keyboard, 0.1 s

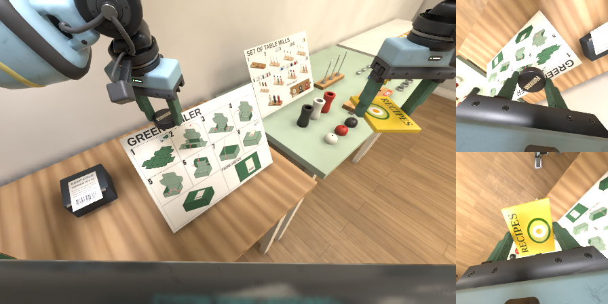R 305 224 318, 0 100 -1, -100 0 0, 79. L -134 252 333, 4 99 16, -97 0 23, 52. Base. Head 1 47. Camera 1435, 0 74 68, 100 0 0

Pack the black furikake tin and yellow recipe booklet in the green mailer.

R> x4 L> x2 B -15 10 3.7
